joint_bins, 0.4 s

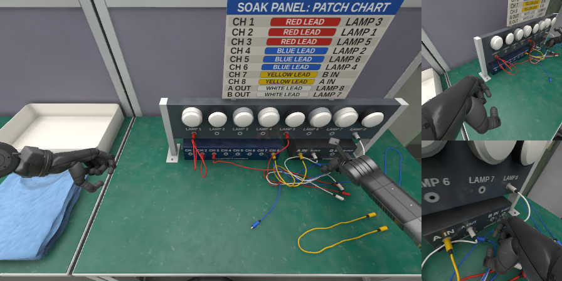R joints 18 51 -27 82 21 -49 88, 524 -460 847, 33 24 -91, 59 -81 0, 12, tips 17 28 106, 17 66 108, 6 44 74, -10 40 66, -22 39 59. L joints 34 89 -49 120 106 -38 11, 349 278 1028, -20 -46 -86, -95 31 6, 13, tips 18 -27 107, 17 -67 108, 7 -44 74, -10 -40 66, -21 -39 59. Torso joints 394. Base. Head 0 47. Camera 70 0 1485, 68 0 -73, 0 -100 0

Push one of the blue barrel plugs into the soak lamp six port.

126 131 131 141 125 115 137 34 128 128 128 128 128 128 128 128 128 128 128 128 128 128 128 128 128 128 128 128 128 128 35 128 128 128 128 128 128 128 128 128 128 128 128 128 128 128 127 128 128 128 128 128
